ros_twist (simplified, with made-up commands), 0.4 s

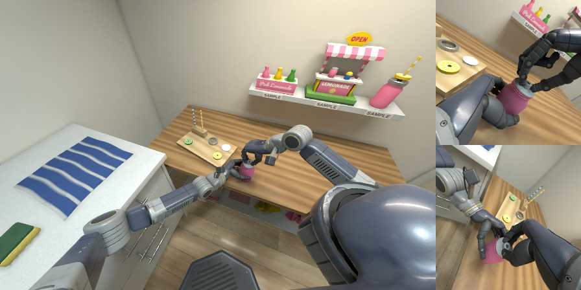R 423 -283 131, 1 1 -100, 85 52 2, 12, tips 15 35 124, 24 61 125, 6 62 125, -10 43 56, -22 42 50. L 425 -282 57, -30 -89 -35, -95 32 0, 58, tips 15 -11 124, 21 -83 125, 4 -85 125, -12 -84 122, -28 -80 109. Base. Head -19 47. Camera 108 -28 642, 65 -22 -73, -32 -95 0

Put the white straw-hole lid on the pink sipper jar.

right_twist: {linear: {x: 0.026, y: 0.011, z: 0.054}, angular: {x: 0.00, y: 0.00, z: -0.07}}
right_gripper: {position: 0.050}
right_thumb: {thumb_x: 0.000, thumb_y: -0.056, thumb_z: 0.003}
right_index: {index_x: 0.000, index_y: 0.054, index_z: 0.003}
right_middle: {middle_x: 0.000, middle_y: 0.051, middle_z: 0.003}
right_ring: {ring_x: 0.000, ring_y: -0.007, ring_z: 0.010}
right_little: {little_x: -0.001, little_y: -0.002, little_z: 0.007}
left_twist: {linear: {x: 0.000, y: 0.000, z: 0.000}, angular: {x: 0.00, y: 0.00, z: 0.00}}
left_gripper: {position: 0.043}
left_thumb: {thumb_x: 0.000, thumb_y: 0.000, thumb_z: 0.000}
left_index: {index_x: 0.000, index_y: 0.000, index_z: 0.000}
left_middle: {middle_x: 0.000, middle_y: 0.000, middle_z: 0.000}
left_ring: {ring_x: 0.000, ring_y: 0.000, ring_z: 0.000}
left_little: {little_x: 0.000, little_y: 0.000, little_z: 0.000}
cmd_vel: {linear: {x: 0.000, y: 0.000}, angular: {z: 0.000}}
head: {pan: 0.00, tilt: 0.00}
